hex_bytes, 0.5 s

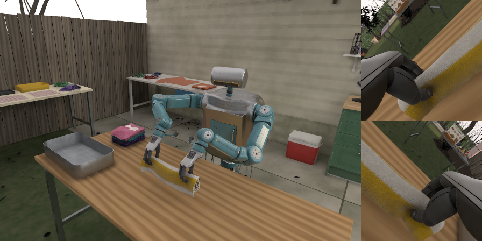R -135 639 1103, -1 100 -2, -61 -2 -79, 21, tips 17 30 123, 20 66 125, 4 67 125. L 43 640 957, -1 100 -1, 67 2 75, 18, tips 16 -32 124, 22 -65 125, 4 -65 125. Base. Camera 1576, 1 34 94, 100 -2 0

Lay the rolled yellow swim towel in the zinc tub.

7F29B56516D08047FAF0A8008008008008008008008008007F363F6549387FE800F6F800800800800800800800800800800800800
